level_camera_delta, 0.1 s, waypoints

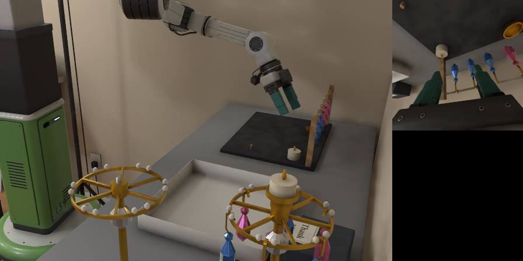R 300 416 1177, 43 82 -38, 66 0 75, 64. Base. Camera 1367, 1 39 92, 100 -1 0

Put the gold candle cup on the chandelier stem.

R525511552500498500500 B500500500
